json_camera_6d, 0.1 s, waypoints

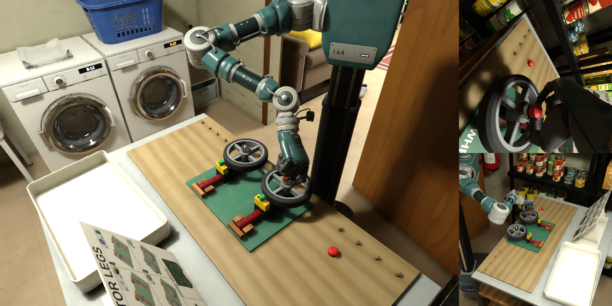R 158 77 837, -33 84 42, 49 53 -69, 9, tips 17 30 106, 19 63 107, 6 45 63, -10 43 56, -22 42 51. Base. Camera 703, -5 -77 -64
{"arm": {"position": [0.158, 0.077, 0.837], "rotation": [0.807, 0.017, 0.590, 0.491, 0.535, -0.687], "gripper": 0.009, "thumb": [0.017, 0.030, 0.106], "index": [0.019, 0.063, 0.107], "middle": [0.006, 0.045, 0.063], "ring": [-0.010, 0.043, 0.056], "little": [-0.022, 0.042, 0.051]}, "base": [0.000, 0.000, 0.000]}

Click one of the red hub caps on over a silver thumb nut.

{"arm": {"position": [0.159, 0.080, 0.840], "rotation": [0.804, 0.011, 0.594, 0.501, 0.525, -0.688], "gripper": 0.000, "thumb": [0.019, 0.040, 0.101], "index": [0.021, 0.049, 0.101], "middle": [0.006, 0.045, 0.063], "ring": [-0.010, 0.044, 0.055], "little": [-0.021, 0.041, 0.051]}, "base": [0.000, -0.001, 0.000]}
